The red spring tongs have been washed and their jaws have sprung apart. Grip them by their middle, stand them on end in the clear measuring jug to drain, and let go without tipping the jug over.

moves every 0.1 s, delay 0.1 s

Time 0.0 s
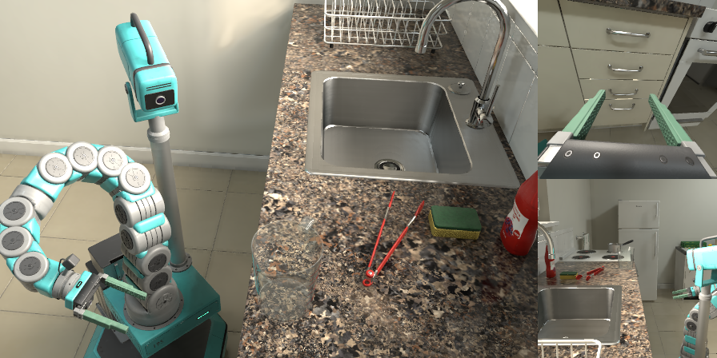C539 R432733413593527476475499403080e370693486

hold
R500497499
R500491499e500492500
R500484500e500484500
R501478500e501479500
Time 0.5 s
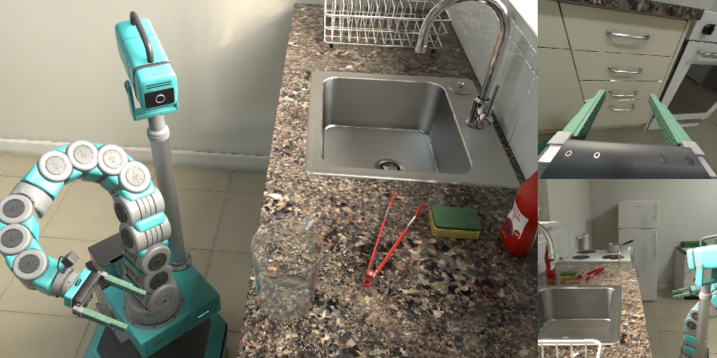C539 R432730413593527476475499403080e370691486

R501476499e501478500
R500478499e500479500
R500481500e499480500
R501480500e500480500
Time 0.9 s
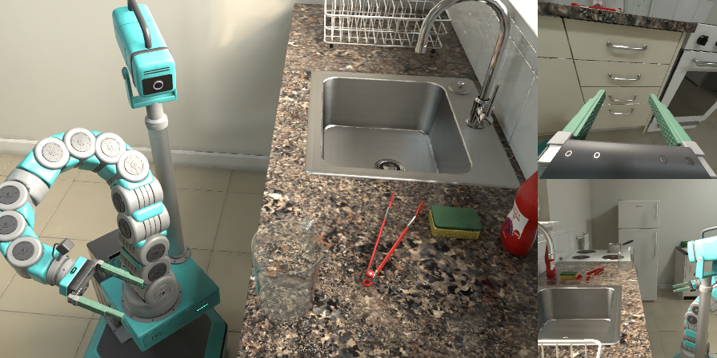C539 R432720413593527476475499403080e371682487

R501480499e500480500
R500480499e500480500
R500484500e499482499
R501491500e498488499
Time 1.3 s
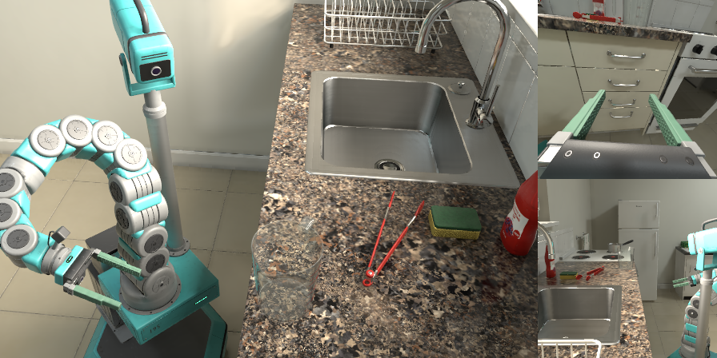C539 R432711413593527476475499403080e371673487

hold
hold
hold
hold
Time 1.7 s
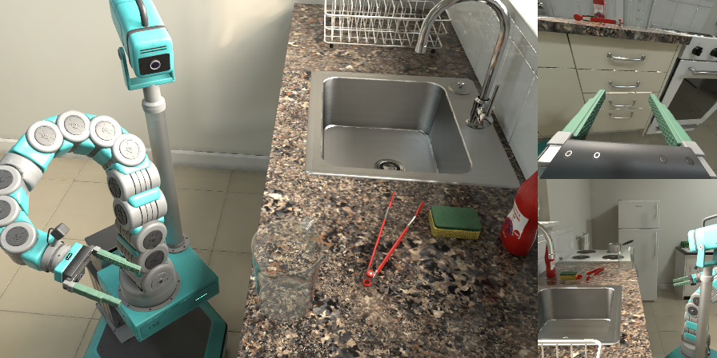C539 R432710413593527476475499403080e370670486

R501499499
R507494501496497501500
R516488504491493503500
R525482508486489504500
R532477510482486505500
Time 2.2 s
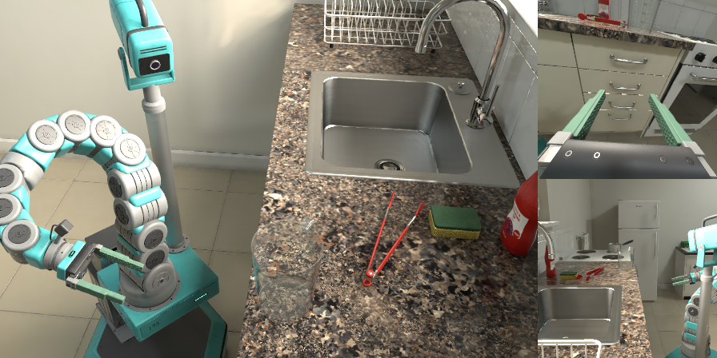C539 R435708414594527479480492402080e371669486

R535475512480484505500
R536475513480484504500
R535475512480485503500
R534476512480485503500
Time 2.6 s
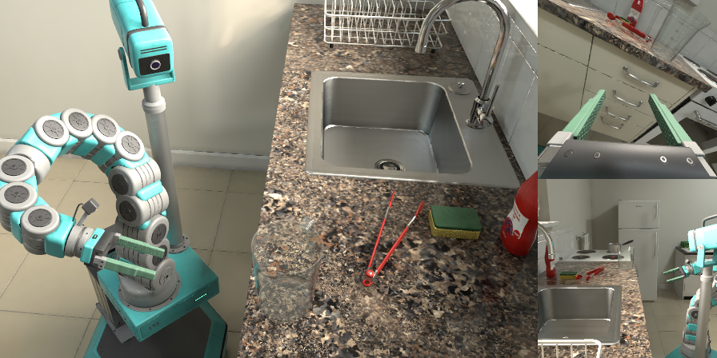C539 R450697419595531492504463407080e374666483

R534476513480485503500
R535476514479485503500
R534477513479486502500
R534477513479486502500
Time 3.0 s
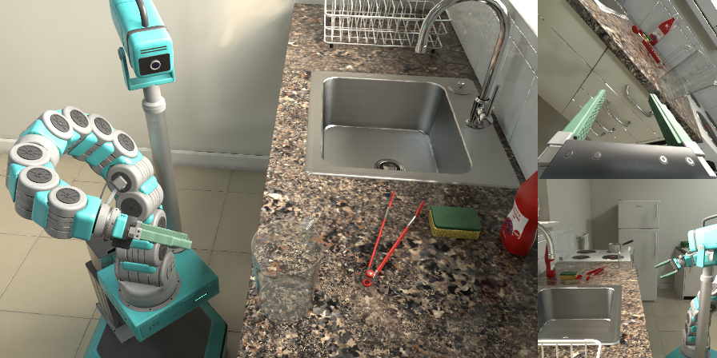C539 R465686425593536504528438427080e379659479

R534478514479486502500
R534478514479486501500
R535480514479486501500
R536482514479486502500
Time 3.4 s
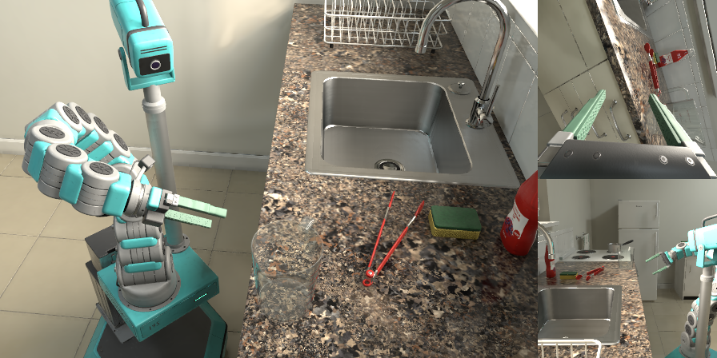C539 R480676432590543512543421458080e387652476

R537483514479487502500
R538485514479487502500
R539488514479486502500
R540490513479486502500
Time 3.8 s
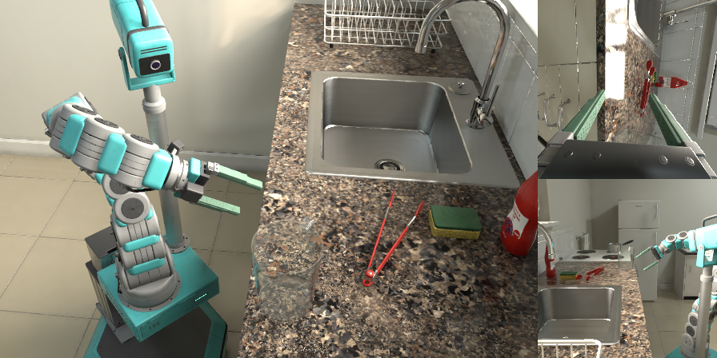C539 R496669439585551515552415495080e399645474

R542493513479486502500
R542494514478486502500
R544498514479486502500
R544499514479487502500
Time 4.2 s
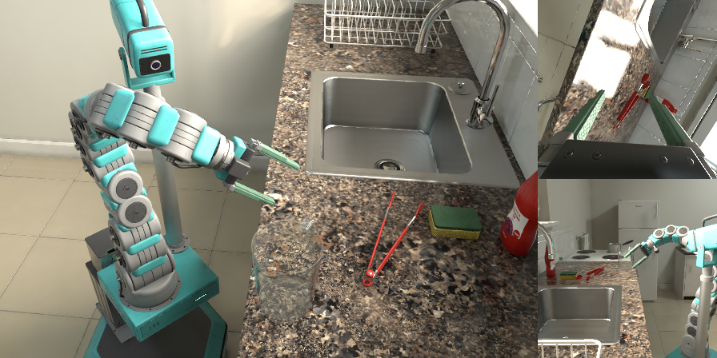C539 R514665445578561514553423534080e416639474

R544500515479487502500
R545500515478487501500
R545503514478488501500
R544502515478488501500
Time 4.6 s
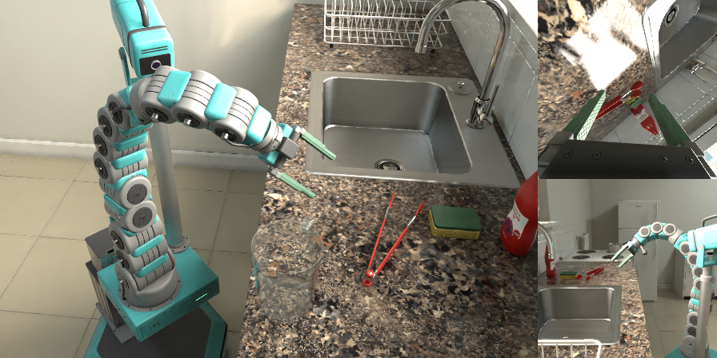C539 R535665452573568509546442567080e435638476

R544504515478488501500
R544504515477489500500
R544505515477489500500
R543504515478489499500
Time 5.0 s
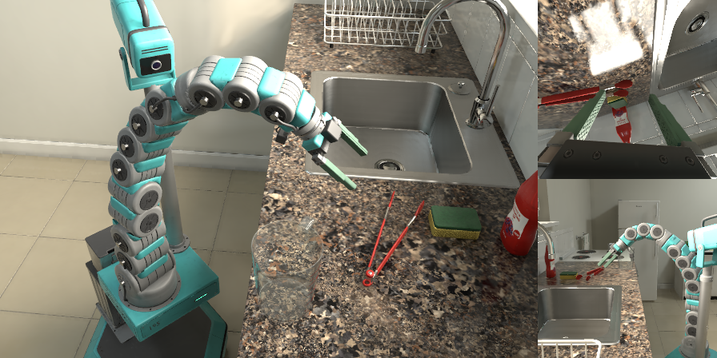C539 R555667459570571497533471590080e453641481

R534503512483491499500
R524501508488494498500
R513500503493497498500
R504499502496499499500
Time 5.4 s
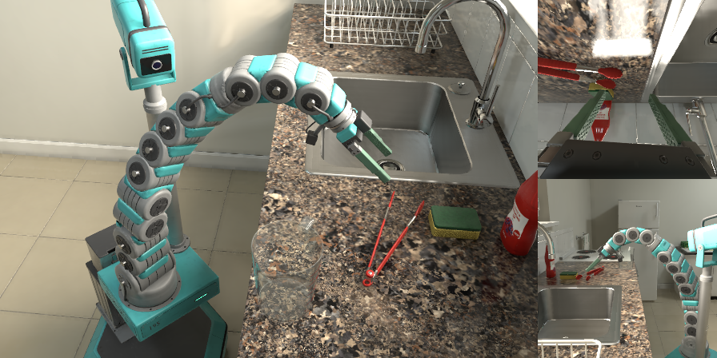C539 R571669465571569488520497598080e466646485

R500499500
hold
R499498499
hold
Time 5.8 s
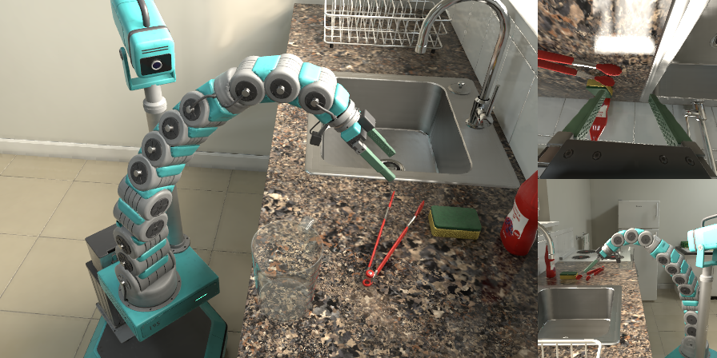C539 R572669466571569486519500598080e467646486

hold
hold
hold
R498498499
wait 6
Re497496498
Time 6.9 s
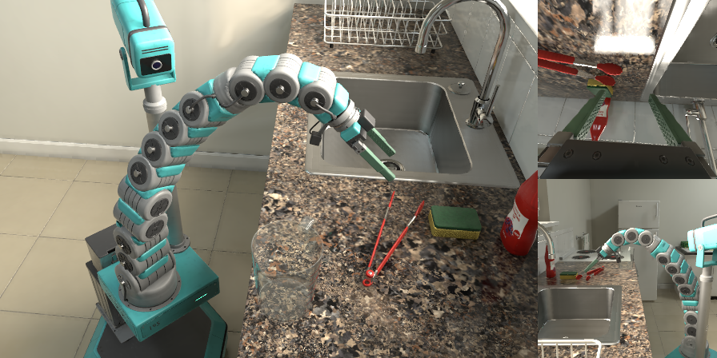C539 R572668465572569486519500598080e467646486

hold
R499501501
R498501499500500500500e499498497
R498500499e498496495
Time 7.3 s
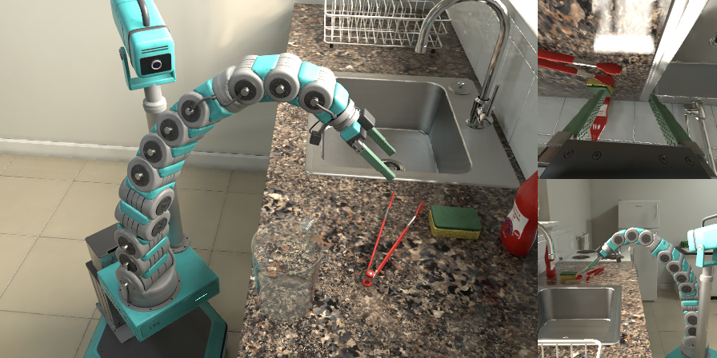C539 R572668466572568486519500598080e466645485

Re499497496
hold
Re501499497
hold
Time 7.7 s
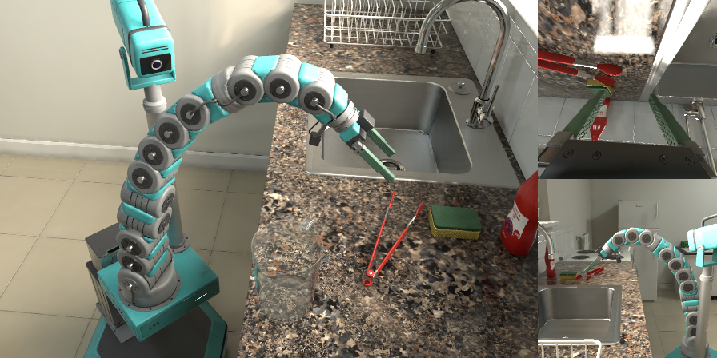C539 R572669466572568487518500598080e465643483

Re501499495
hold
Re501499496
R499498500
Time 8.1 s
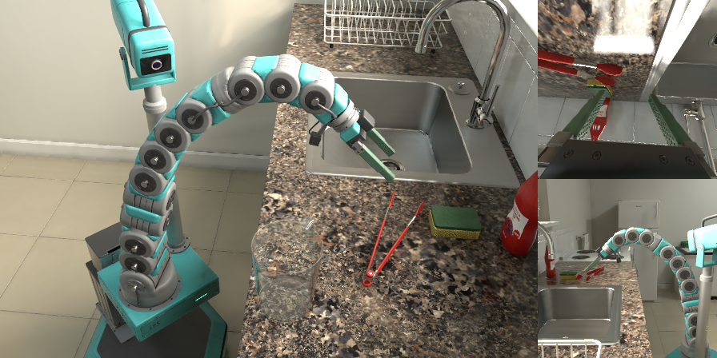C539 R572669466572568487518500598080e465643481

Re501500496
hold
hold
R507504497e508504495
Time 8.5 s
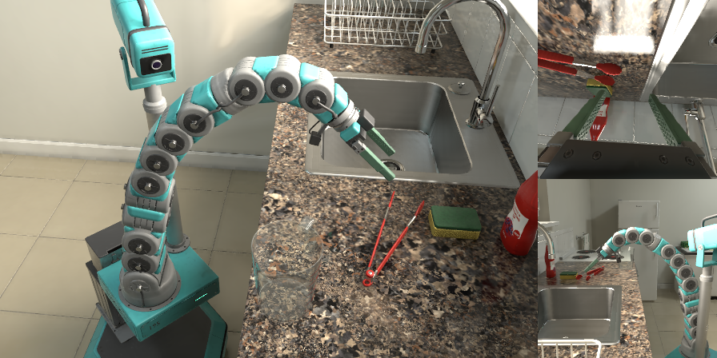C539 R572668466572568487518500598080e465643479

R515511497
R519518498
R518519496
R514521497
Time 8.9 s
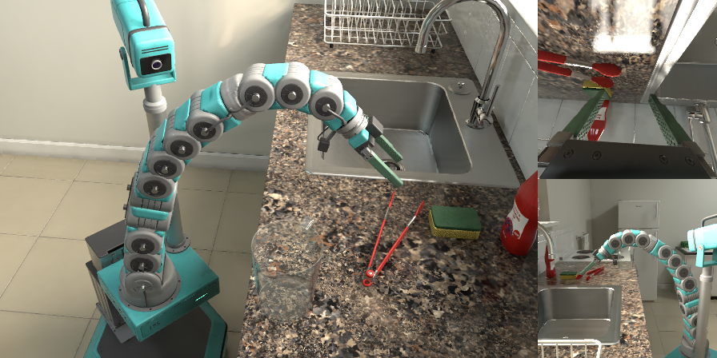C539 R578673465572568487519500598080e469645477

R510522498
R506517499
R501511500
R494504502
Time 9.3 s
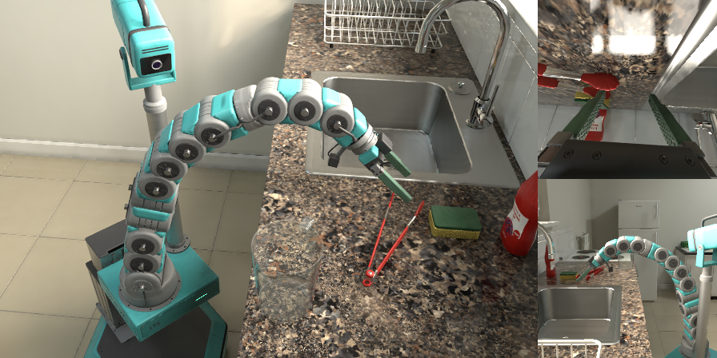C539 R583683464572568486519500598080e473648476

R487500504500499499500
R479498507
R472498508
R468499508
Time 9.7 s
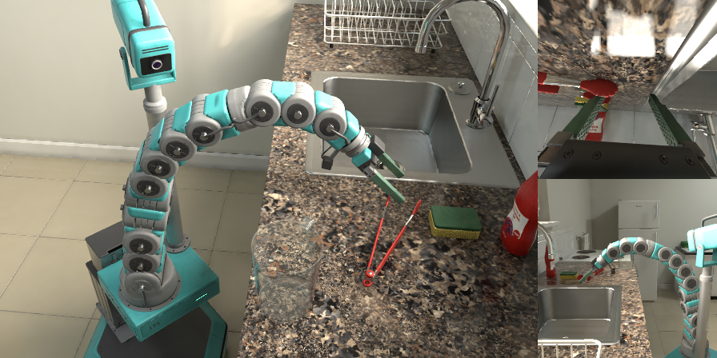C539 R578684465573567487518500598080e467647477

R466499506
R465498504
R462498502
R460498499500501501500
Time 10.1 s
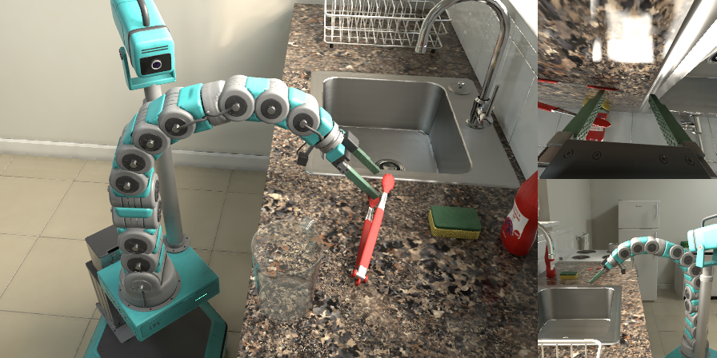C539 R564684468573567487518500598080e452644478

R459499495500503501500
R460498491500504501500
R460499488500504501500
R461499485500505501500e467499497
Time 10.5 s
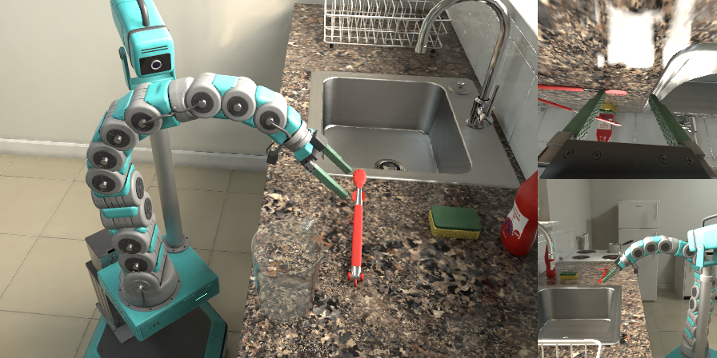C539 R547683467572567484521500598080e435642479

R462498481500507501500
R464499477501508501500
R468499476500508501500
R476498480500507501500
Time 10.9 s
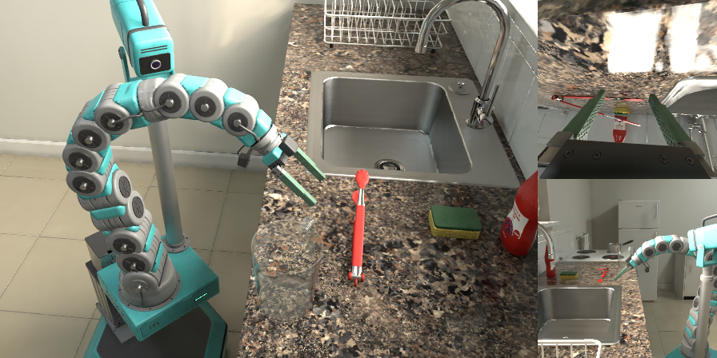C539 R530683459570568478531500595080e420642479

R485497485500505501500
R494491492500503500500
R499483497500504500500
R501476493500510501500
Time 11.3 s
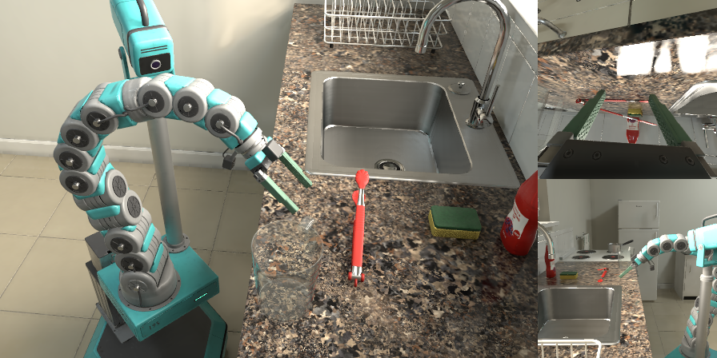C539 R523681453568568473538500593080e415642480

R502474486501515501500
R502479481501519501500
R500489477501521501500e528497515
R499495475500522501500e528499509
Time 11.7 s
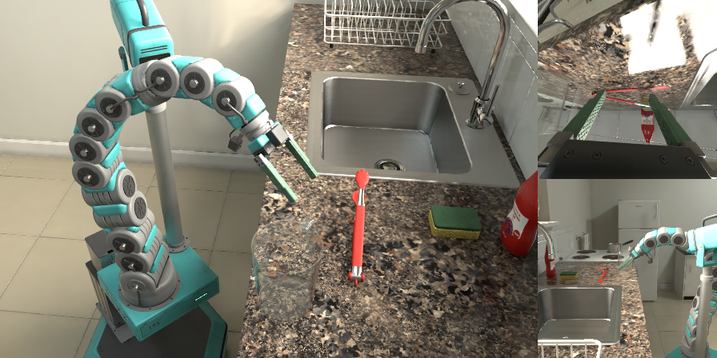C539 R523671448560569460556499583080e424639487

R498497475500521501500
R499499481501517500500
R499501486500512500500
R497500491500507500500
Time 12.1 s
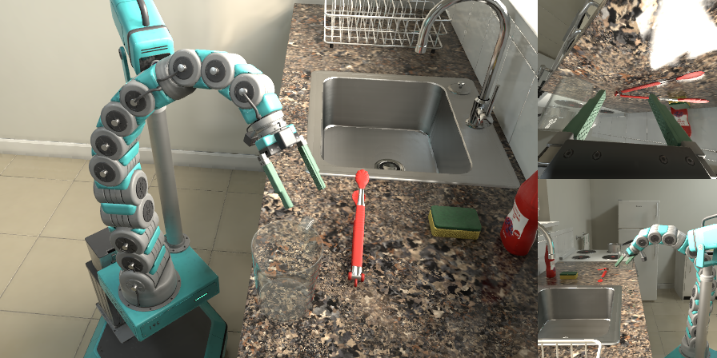C539 R523669438545570445578499563080e435639490

R498500495500503500500
hold
hold
R500499500500500500500
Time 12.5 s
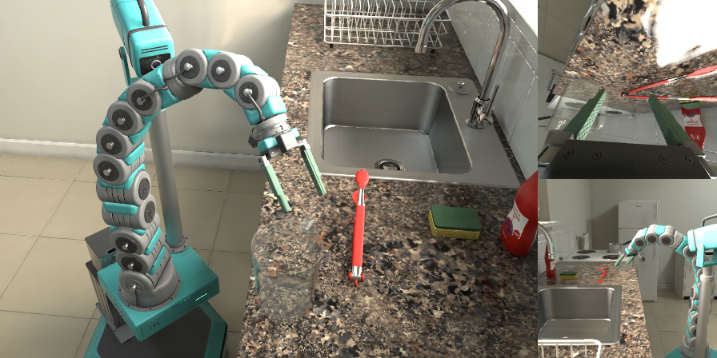C539 R523670436541570442582500557080e438639491

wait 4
R500500499
hold
hold
hold
R507494506500497500500
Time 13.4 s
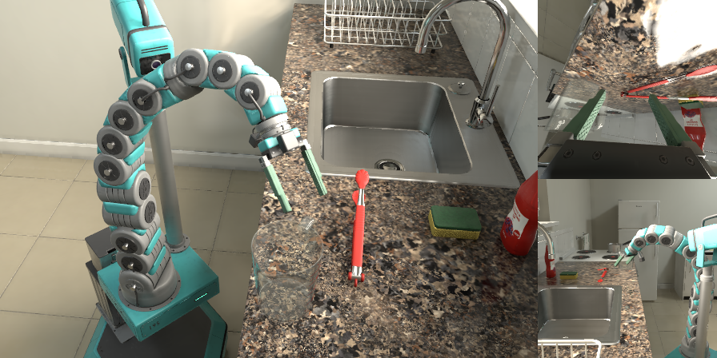C539 R523670436541570442582500557080e438639491

R515488513499494499500
R526485519499491499500
R535485522498490499500
R541486524498490498500
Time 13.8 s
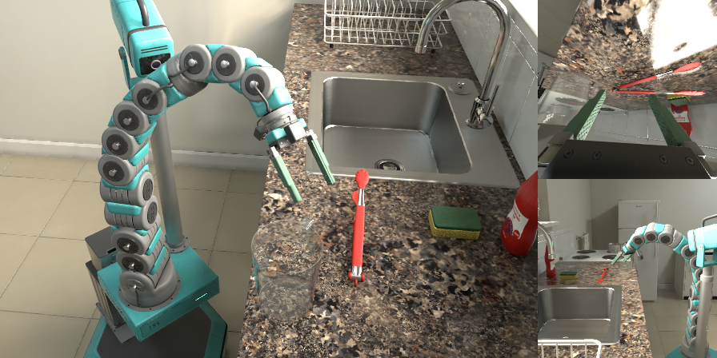C539 R529666441546570445577500564080e442638491

R542489524499492498500
R543494523499493499500
R543498522499494499500
R542502520499496499500
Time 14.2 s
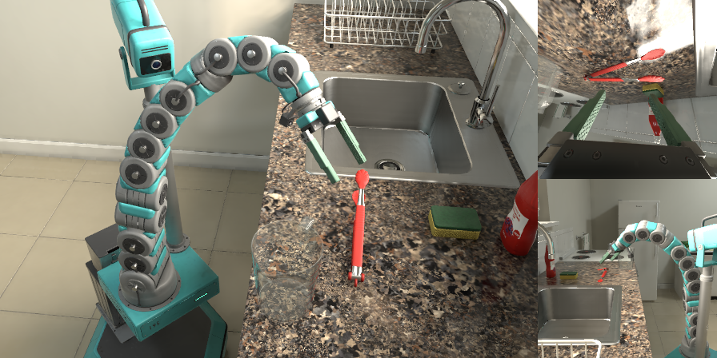C539 R548661451553568450569500573080e457640492

R540507519500497499500
R535513516500498499500
R529516512
R521519508
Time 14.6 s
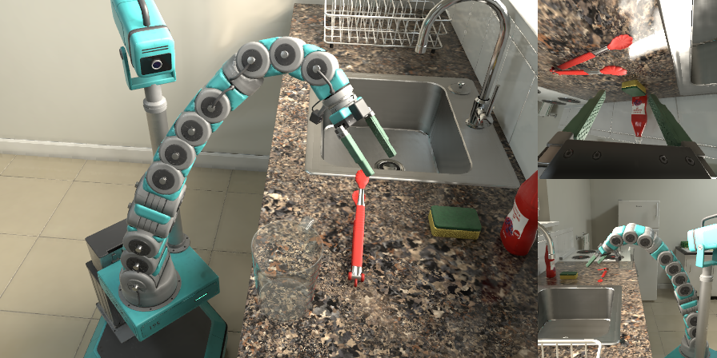C539 R566664460556568452565500576080e474646494

R514520506
R507517503
R502511501
R492506501
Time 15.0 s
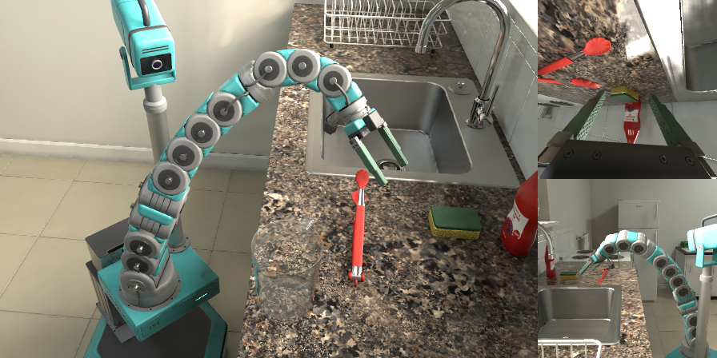C539 R574673463556567452565500576080e478649496

R484501502
R479497503
R476500503
R475500503
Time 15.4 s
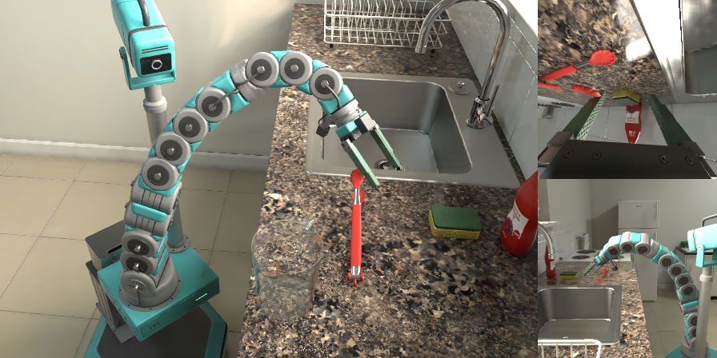C539 R568674463557567452565500576080e471647498

R474497502500501500500
R475493498501506501500
R474486493501511500500
R474487487501516501500
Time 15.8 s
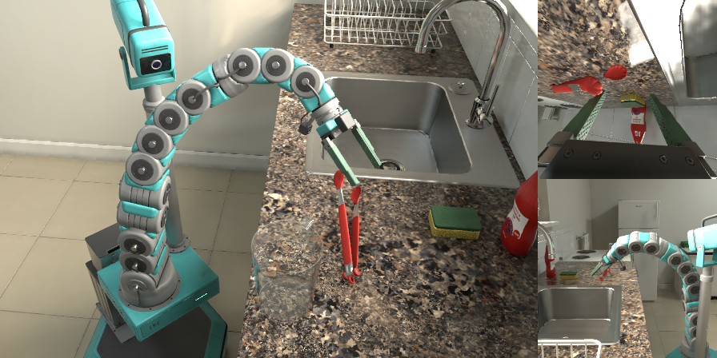C539 R557673464555567450567500574080e461645501

R474489483501519501500
R475493480501520501500
R475494477501521501500
R475498473501520501500
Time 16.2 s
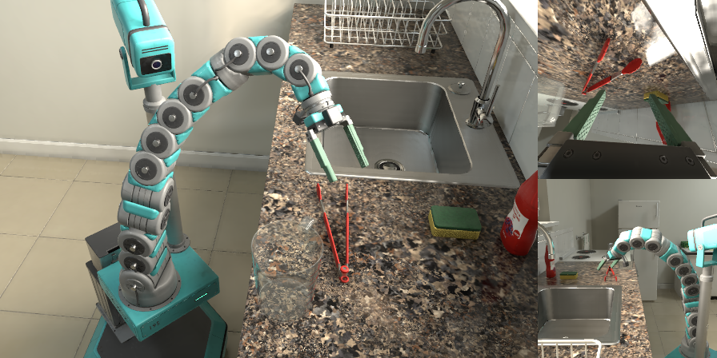C539 R546669458540568439584499554080e463645503

R476501471501518501500
R479504473501513501500
R488505480500507501500
R494503489
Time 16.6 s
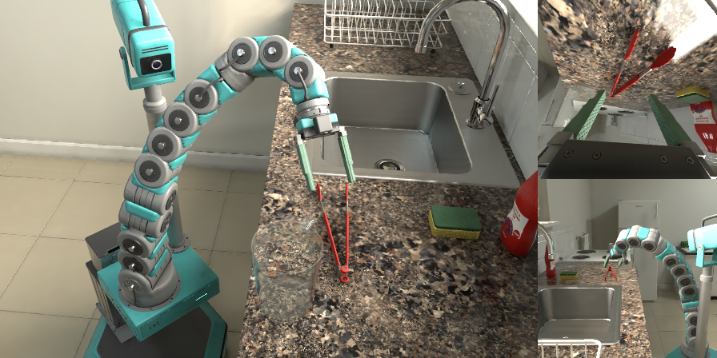C539 R536669446523570432595499532080e466646500

R498500497
hold
hold
R504505495500501500500
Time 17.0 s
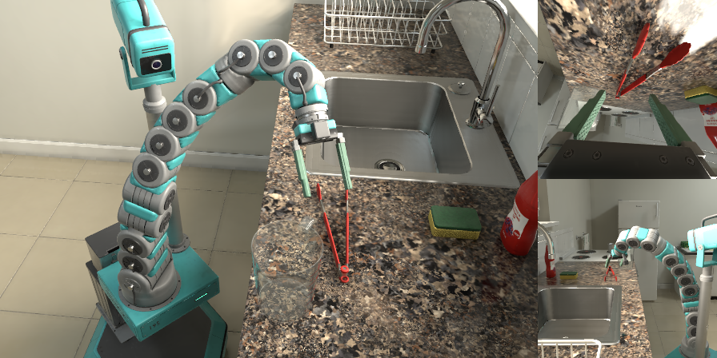C539 R535670444521569431596500529080e466646500

R508512490
R511518488500501500500
R509521488e506503493
R507523490500501500500
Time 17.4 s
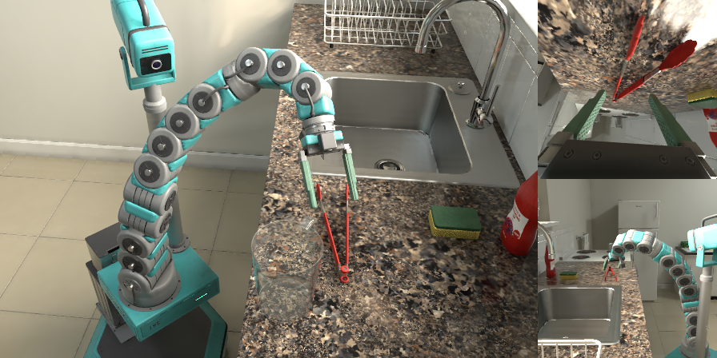C539 R539676440520569431596500528080e469647498

R505521494
R501516496
R500510498
R500505499
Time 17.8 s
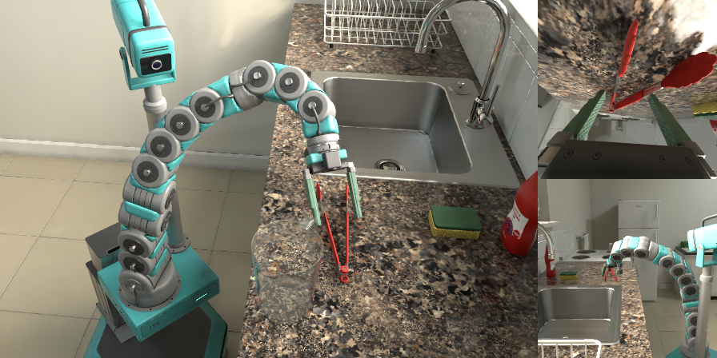C539 R541684437519569430596500527080e469649497

hold
hold
R498499500501500499460
R499499500501500499460
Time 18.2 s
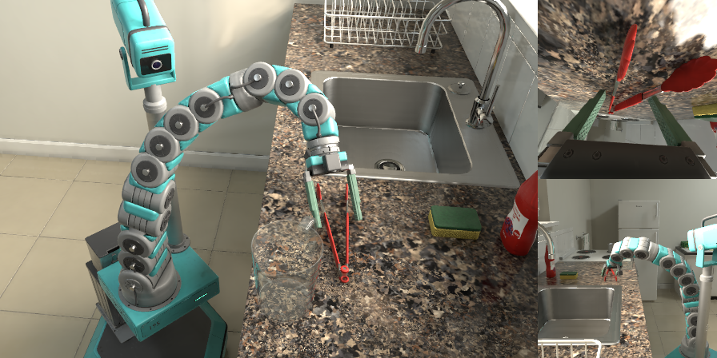C539 R541685437519569431596500527080e469649497

R499499500500500500460
hold
R499499500500500500460
R499499500500500500460
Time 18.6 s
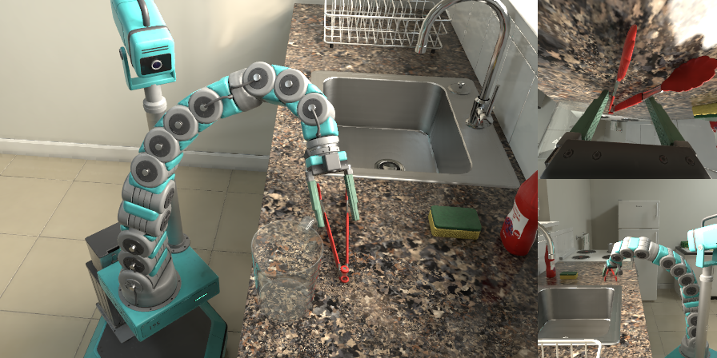C539 R541685437520570431596500527063e469649497

R499500500500500500460
R498500499500500500490
R499500499500500500460
hold
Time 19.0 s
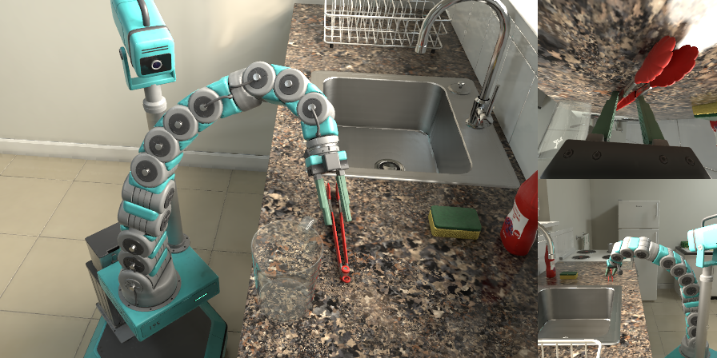C539 R541685437520570431596500527028e469649497

hold
hold
hold
hold
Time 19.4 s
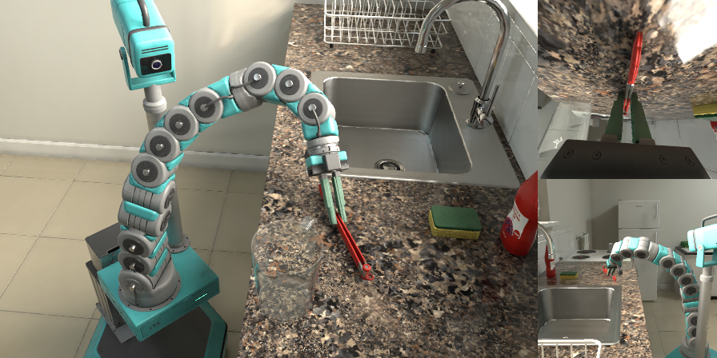C539 R541685437519570431596500527010e469649497

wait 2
R499492501504501495500
R499483503508503489500
R499471503512505483500
R500463503515507478500
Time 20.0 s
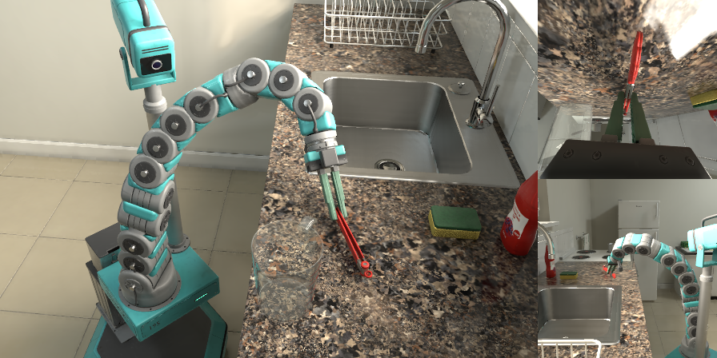C539 R541681438525573436596487523010e467647495

R500460500516507475500
R499459498515507474500
R497457495515507474500
R495458493515507475500
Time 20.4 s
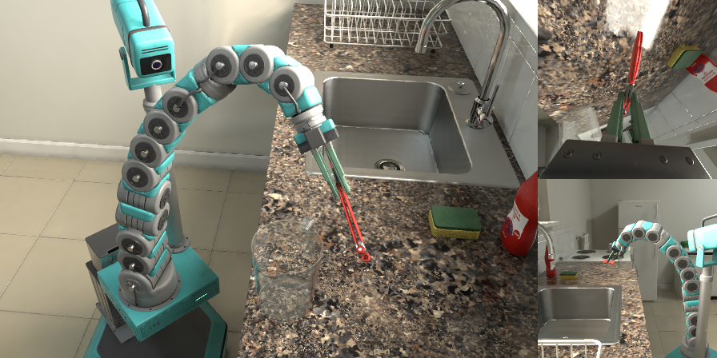C539 R541663438546573450586449505010e458640486

R493458490515507475500
R492457489515507474500
R490456488515507474500
R487455488515507475500
